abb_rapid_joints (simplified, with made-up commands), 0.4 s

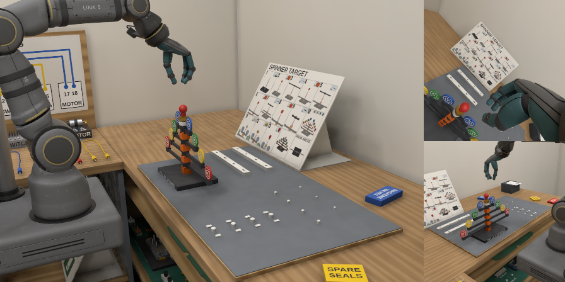R joints -5 -24 8 114 -6 54 15, 394 81 297, 2 0 -100, 100 1 2, 14, tips 13 26 104, 21 53 106, 6 53 105. Torso joints 493. Base. Camera -5 -1045 487, 38 88 -29, 91 -41 -4
MoveAbsJ [-5.3,-24.4,7.8,113.7,-5.8,53.6,15.1], v10, fine, tool0;
g_MoveTo 13.7;
Set_thumb [12.9,26.4,104.3];
Set_index [20.6,53.0,105.8];
Set_middle [5.6,52.5,105.3];
Set_torso [492.9];
Set_base [0.0,0.0,0.0];

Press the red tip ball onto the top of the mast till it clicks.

MoveAbsJ [-4.8,-28.1,-5.4,119.1,-2.9,51.7,0.3], v200, fine, tool0;
g_MoveTo 14.2;
Set_thumb [12.8,26.5,104.3];
